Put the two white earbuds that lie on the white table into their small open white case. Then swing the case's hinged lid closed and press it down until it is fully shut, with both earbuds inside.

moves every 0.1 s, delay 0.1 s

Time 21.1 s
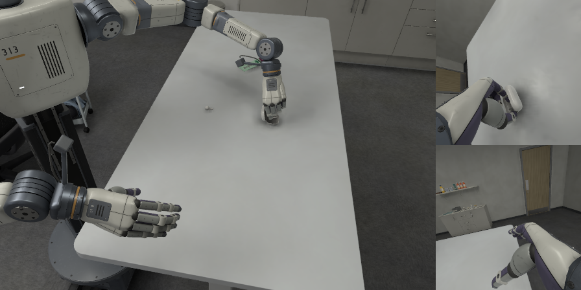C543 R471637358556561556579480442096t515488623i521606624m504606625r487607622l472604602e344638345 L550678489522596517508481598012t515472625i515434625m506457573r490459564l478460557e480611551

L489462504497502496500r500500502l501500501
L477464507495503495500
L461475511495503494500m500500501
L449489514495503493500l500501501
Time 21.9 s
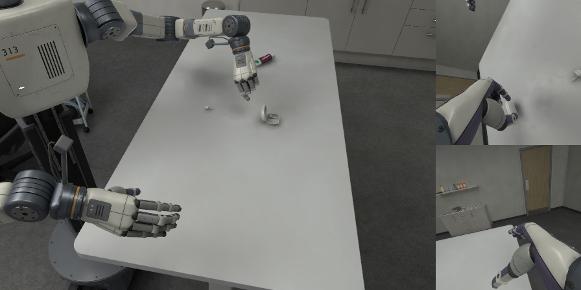C543 R470637358556561556579480442096t515488623i521606624m504606625r487607622l472604602e344638345 L526662495537593504512491599018t515476625i515430625m506456575r490460566l479461560e452637562

L445516513495504493500
L449516512495504494500
L455516511495503495500
L465513509496502497500
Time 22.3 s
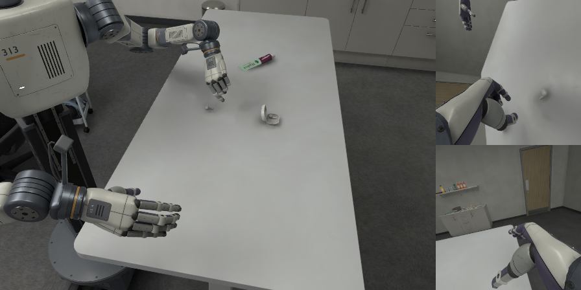C543 R470637358556561556579480442096t515488623i521606624m504606625r487607622l472604602e344638345 L505667499546589496516497599018t515476625i515430625m506456575r490460566l479461560e424648563

L476509506498501498500
L487505503499501499500
L494503501
L499501500
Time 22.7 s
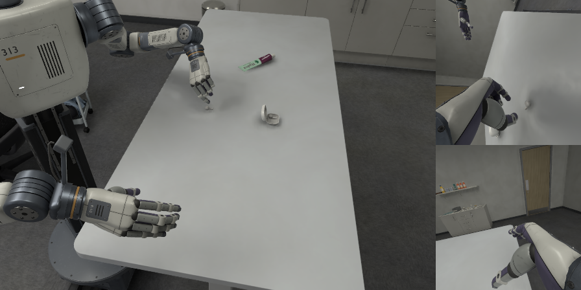C543 R470637358556561556579480442096t515488623i521606624m504606625r487607622l472604602e344638345 L494671502549587492518500598018t515476625i515430625m506456575r490460566l479461560e408650561

hold
hold
L498505501500501500500
L496511501500502500500
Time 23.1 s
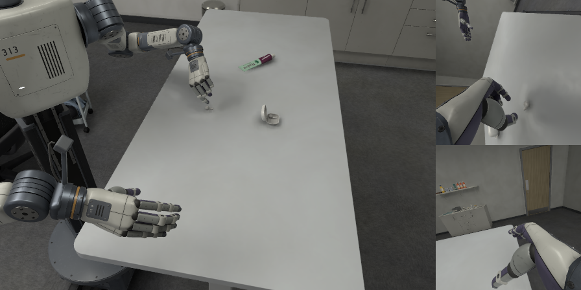C543 R470637358556561556579480442096t515488623i521606624m504606625r487607622l472604602e344638345 L494671502549587491518500598018t515476625i515430625m506456575r490460566l479461560e407650561

L495517502499502500500
L496520502499503500500
L498519501
L500515500t500498500
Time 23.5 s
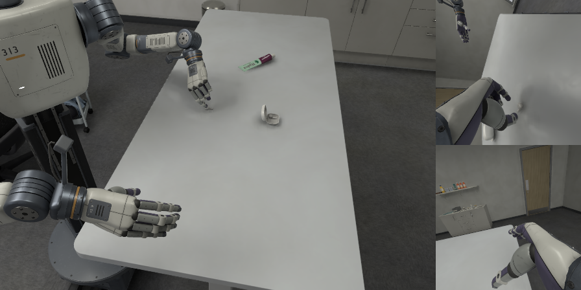C543 R470637358556561556579480442096t515488623i521606624m504606625r487607622l472604602e344638345 L492677503549587489521501598018t515476625i515430625m506456575r490460566l479461560e404651560

L501511500t500494499i500504499m500500499r500500499l500500499
L500507500t500498500i500503500m500500499r500501500l500499500
Lt500496499i500504499r500500499
Lt500501500i499500500m500500501r499500500
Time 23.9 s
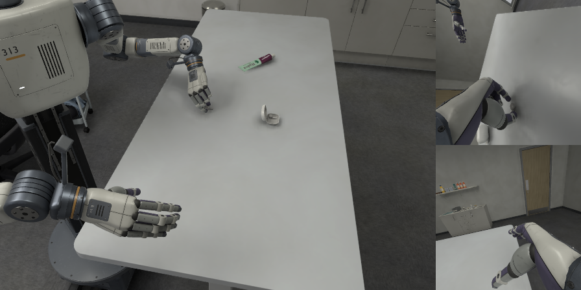C543 R470637358556561556579480442096t515488623i521606624m504606625r487607622l472604602e344638345 L492682502549587489522501598013t515473624i516433625m506456574r490460566l478461559e403652558

Lm500500501
Lt500497501i500502501l500501500
Lt500496500
Lt500495500i500504500r501500500
Lt500495500i500506500l501500500
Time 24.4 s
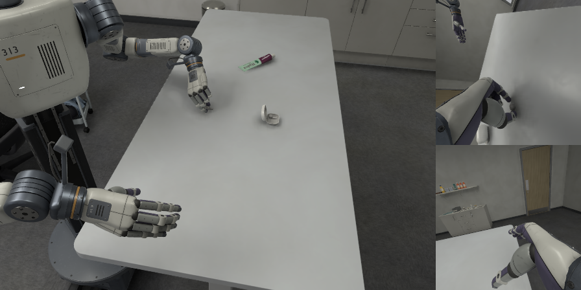C543 R470637358556561556579480442096t515488623i521606624m504606625r487607622l472604602e344638345 L492682502549587489522501598010t515470625i515434626m506457574r489460566l478461560e403652558

Lt500496500i500506500
Lt500496500i501506500
Lt500496499i500504499m500500499
Lt501492497i501507497m500500497r500500498l500500498
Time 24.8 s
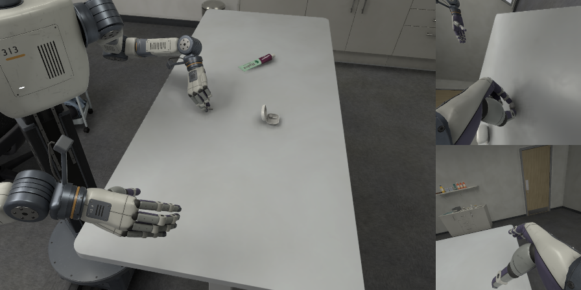C543 R470637358556561556579480442096t515488623i521606624m504606625r487607622l472604602e344638345 L492682502549587489522501598005t515468625i515439626m506457574r490460566l479461560e403652558

Lt501488496i502511496r500500497
Lm500500497l501500497
Lt501488496i502512496m500500497r500500497
Lm500500497r500500497l501499497
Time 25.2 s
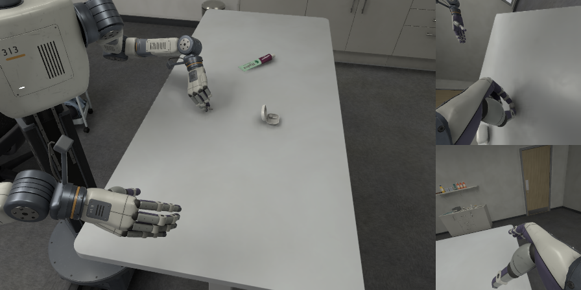C543 R470637358556561556579480442096t515488623i521606624m504606625r487607622l472604602e344638345 L492682502549587489522501598003t515466624i516439625m506456572r490460563l479461558e403652558

Lm500500497
Lm500500497r500500497l500500498
Lm500500497l500500498
L500499500m500500497r499500497l500500498
L500495500
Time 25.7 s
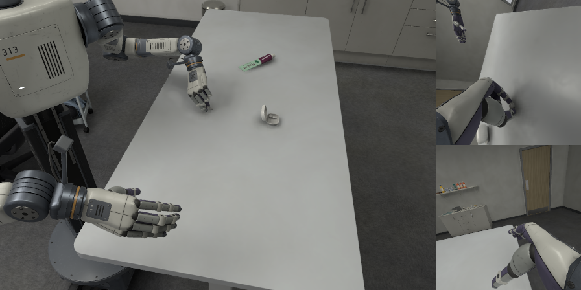C543 R470637358556561556579480442096t515488623i521606624m504606625r487607622l472604602e344638345 L492682502549587489522501598003t515466624i516439625m507456567r491460559l479460554e403652558

L500489500m500500497r500499498l500499498
L501480500500500501500
L504472498500501502500
L515465494500501504500m500499499r499498499l500499499
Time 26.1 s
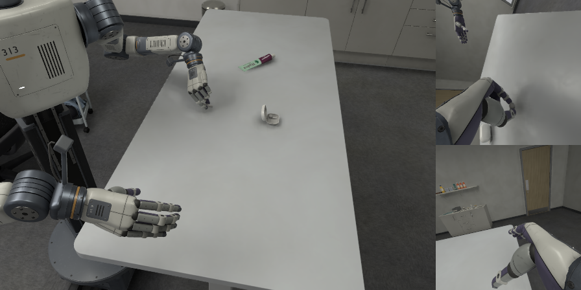C543 R470637358556561556579480442096t515488623i521606624m504606625r487607622l472604602e344638345 L492678502548587489522501598003t515466624i516439625m507456563r490459557l479459552e404651560

L528463489500502505500
L542470485500502506500
L551480482499502507500
L556489479499501507500
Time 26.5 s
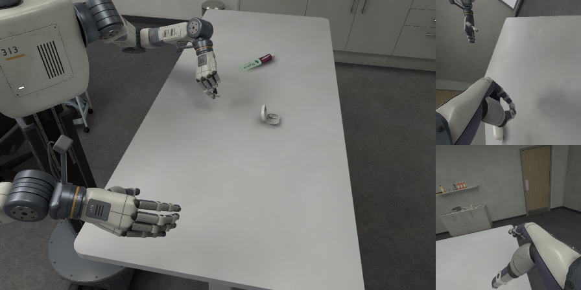C543 R470637358556561556579480442096t515488623i521606624m504606625r487607622l472604602e344638345 L502665499543590487524502597004t515466624i516439625m507455562r490458556l478458551e423647564

L557492478499501507500
L557494479500502506500
L557495479500502506500e563468486
L558497480499502506500
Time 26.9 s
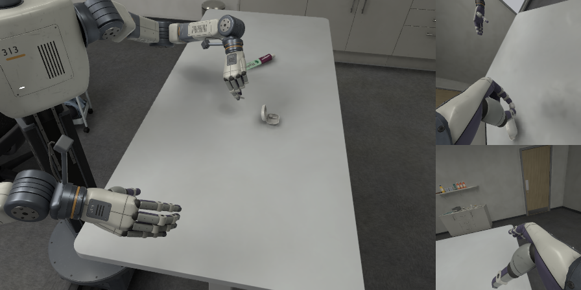C543 R470637358556561556579480442096t515488623i521606624m504606625r487607622l472604602e344638345 L523661491533593486526506596004t515466624i516439625m507455562r490458556l478458551e451639561

L556501481499502506500
L549509485499502505500
L538518489500501504500
L523522495500500503500
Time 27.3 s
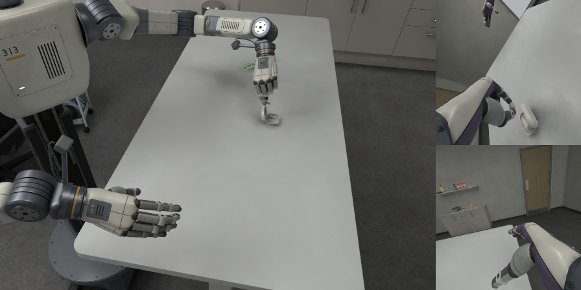C543 R471637358556561556579480442096t515488623i521606624m504606625r487607622l472604602e344638345 L545662483524596484528509596004t515466624i516439625m507455562r490458556l478458551e474624553

L510519498499500502500e510494492
L502512499e503500497
hold
hold
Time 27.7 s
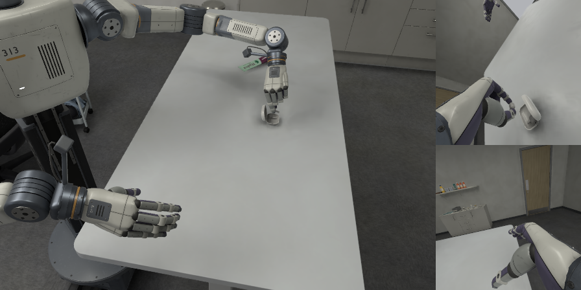C543 R471637358556561556579480442096t515488623i521606624m504606625r487607622l472604602e344638345 L551669482521597484528510596004t515466624i516439625m507455562r490458556l478458551e479620549

hold
L500500500
hold
L500502500
L499506500t502489497r500499500
L498511500
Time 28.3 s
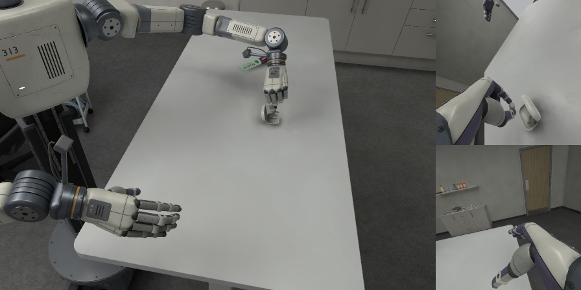C543 R470637358556561556579480442096t515488623i521606624m504606625r487607622l472604602e344638345 L551669482521596483528510595004t515466624i516439625m507455562r490458556l478458551e479621549

L498516501500501501500
L499518501
L500517500
L499514500
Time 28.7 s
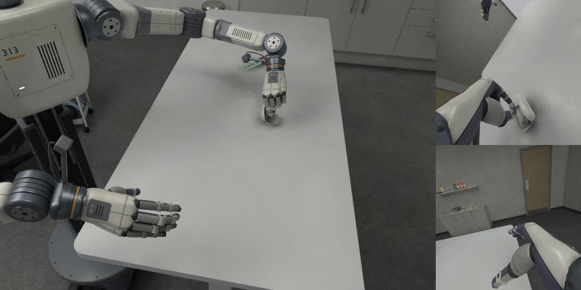C543 R470637358556561556579480442096t515488623i521606624m504606625r487607622l472604602e344638345 L550674482520597483529511595004t516467624i516440625m507455562r490457556l478458551e479623548

L499511500
L500507500
L500505500
L500503500
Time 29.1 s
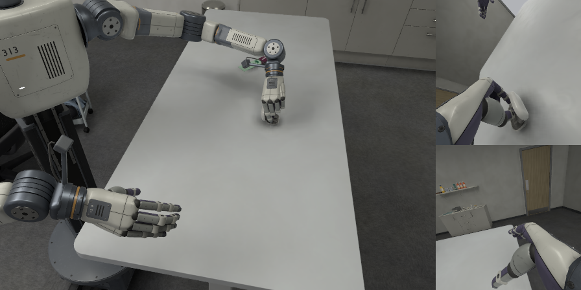C543 R470637358556561556579480442096t515488623i521606624m504606625r487607622l472604602e344638345 L550679482520597483529511595004t516467624i516440625m507455562r490457556l478458551e479626547

hold
Lt501494498i501506498
L500500500t499500500i500501500
Lt500502500i500498500
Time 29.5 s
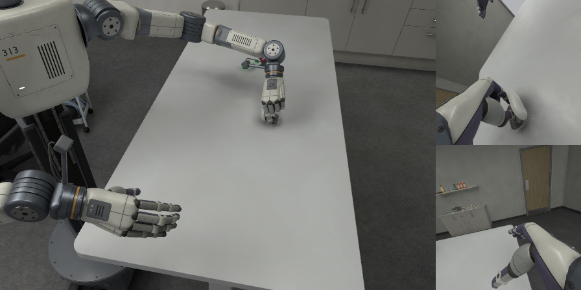C543 R470637358556561556579480442096t515488623i521606624m504606625r487607622l472604602e344638345 L550680482520597483529511595005t516467624i516439625m507455562r490457556l478458551e478626547

Lt500504500i500496500
hold
Lm500500501
Lm500501504r500501502l500501501
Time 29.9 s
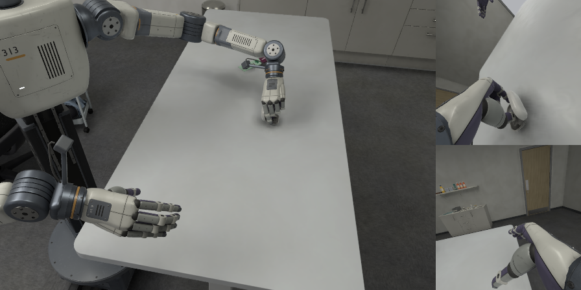C543 R470637358556561556579480442096t515488623i521606624m504606625r487607622l472604602e344638345 L550680482520597483529511595010t515471624i516435625m507455562r490457556l478458551e478626547

Lt500501500
Lm500500502l500501501
Lm500500501r500500502l501500501
Ll501500502
hold
Lr500501501
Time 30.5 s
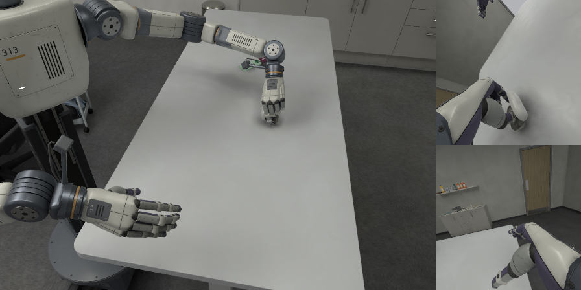C543 R470637358556561556579480442096t515488623i521606624m504606625r487607622l472604602e344638345 L550680482520597483529511595011t515471624i516435625m507456566r490458559l479460553e478626547

L500499500
L500496500
L500490500t500506500i500494500m500500502r500500501l500501501
L500481500t500518500i500482500m500501503r500500502l500501503
L500473500501499500500t500529500i500471500m500502504r500500503l500501504e502482506
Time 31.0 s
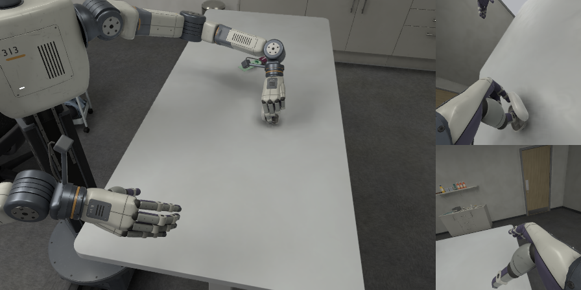C543 R470637358556561556579480442096t515488623i521606624m504606625r487607622l472604602e344638345 L550678482520597483529511595013t515473624i516434625m507456567r490459560l478460554e478626548

L500475500501495502500t500525500i500475500m499500505r500500503l501500504
L501482499501490504500m499499504l501500502
L501491499501485507500m500499503r500500502l500500502
L501495499502482508500l500500501
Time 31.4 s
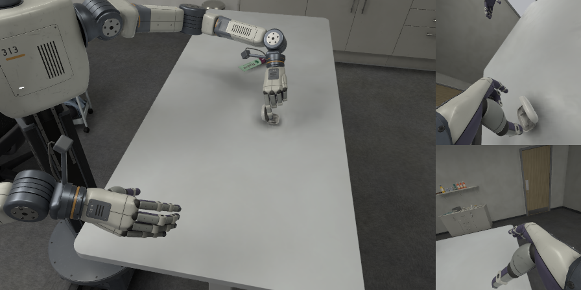C543 R470637358556561556579480442096t515488623i521606624m504606625r487607622l472604602e344638345 L550669482519597485522510597056t515502625i515404626m506457572r490459564l479461558e479620550

L501497500502481508500m500500501
L501497499502481507500r500501501
L501497500502481507500
L501497500502481508500
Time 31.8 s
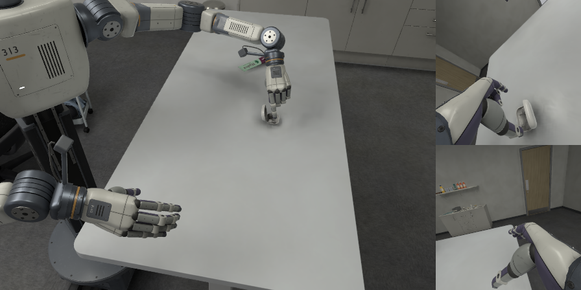C543 R470637358556561556579480442096t515488623i521606624m504606625r487607622l472604602e344638345 L550668482511599492497509600058t515503624i515403626m506457574r490459565l479461559e478618552

L501497500501481508500
L501497500501481508500
L501497500502481508500
L501496500502480508500e501490502
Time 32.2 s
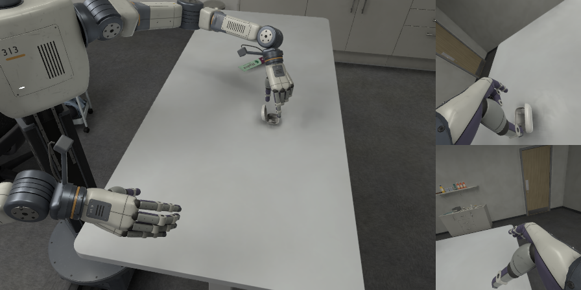C543 R470637358556561556579480442096t515488623i521606624m504606625r487607622l472604602e344638345 L550667482502600495471505595058t515503624i515403626m506457574r490460566l479461559e477617553

L501497500502480507500
L501497501502481508500
L501497502502481508500
L501497502502481508500
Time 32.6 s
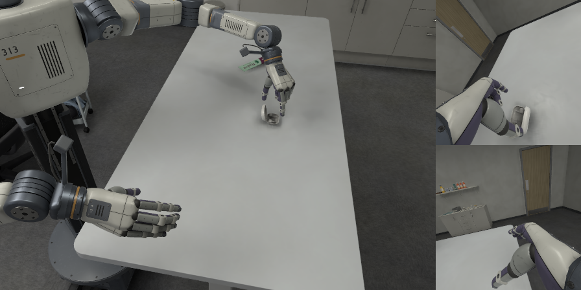C543 R470637358556561556579480442096t515488623i521606624m504606625r487607622l472604602e344638345 L550665483492600497447498584058t515503624i515403626m506457574r490460566l479461559e477614554

L501499502502481508500
L501499502502481508500
L501500503502481508500
L501500504502481507500
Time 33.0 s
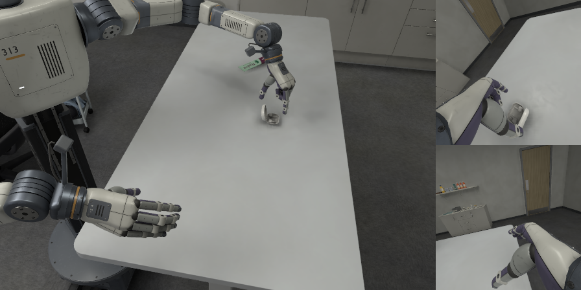C543 R470637358556561556579480442096t515488623i521606624m504606625r487607622l472604602e344638345 L550665483482598497427489568058t515503624i515403626m506457574r490460566l479461559e478611553

L501500504502481508500
L501501503502481508500
L501502503502481508500
L501502503502481508500
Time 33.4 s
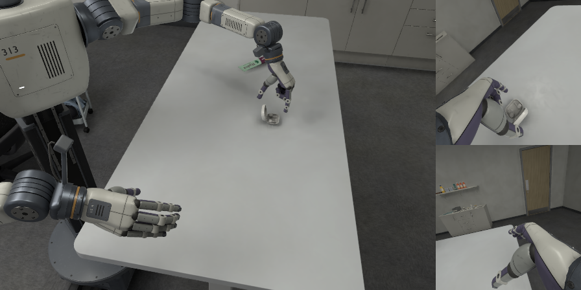C543 R470637358556561556579480442096t515488623i521606624m504606625r487607622l472604602e344638345 L550665485473596493414479547058t515503624i515403626m506457574r490460566l479461559e479609553

L501501504502483507500
L500501503502484506500
L500502502501488505500
L500501501501492503500
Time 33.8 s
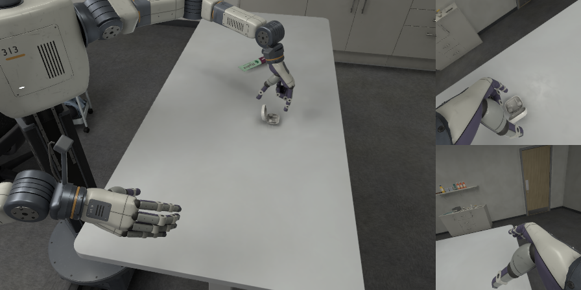C543 R470637358556561556579480442096t515488623i521606624m504606625r487607622l472604602e344638345 L550665486466593488408470525058t515503624i515403626m506457574r490460566l479461559e481606551

hold
L500500500500499501500
L500500500
L500500500500500500500
